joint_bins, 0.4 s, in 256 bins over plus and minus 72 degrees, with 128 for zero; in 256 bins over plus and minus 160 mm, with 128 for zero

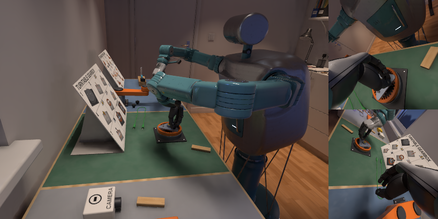R joints 119 74 -90 120 101 -61 -4, 501 -249 133, 0 0 -100, 63 78 0, 17, tips 15 31 125, 24 62 125, 6 63 125. L joints 114 32 -99 94 131 -75 -80, 476 83 68, 0 0 -100, 70 71 0, 16, tips 15 -31 124, 23 -62 125, 6 -62 125. Torso joints 131. Base. Camera 658 799 440, -17 -91 -38, -99 17 5

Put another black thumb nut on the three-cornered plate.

128 128 128 128 128 128 128 45 128 128 128 128 128 128 128 128 128 128 101 127 106 121 83 63 4 128 128 128 128 128 128 128 128 128 128 128 128 128
